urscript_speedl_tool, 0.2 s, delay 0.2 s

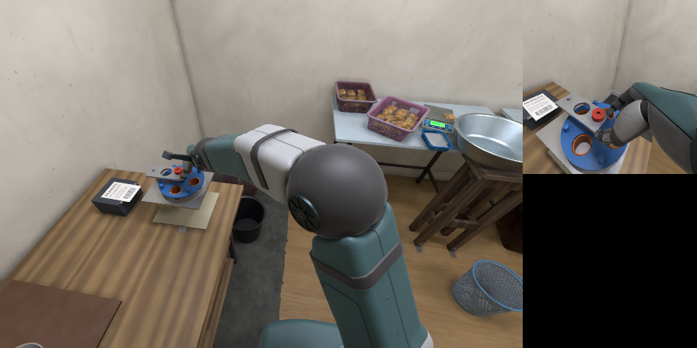R -246 516 511, -53 85 -3, -5 0 100, 21, tips 15 22 124, 15 71 125, 6 44 74. Base. Camera 729, 0 72 69, 100 0 0

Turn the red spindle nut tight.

speedl(in_tool([0.059, -0.005, 0.033, 0.05, -0.05, -0.12]), a=5)
rq_move(199)
set_thumb([0.000, 0.000, 0.000])
set_index([-0.001, 0.005, -0.001])
set_middle([0.000, 0.000, 0.000])
set_base([0.000, 0.000, 0.00])
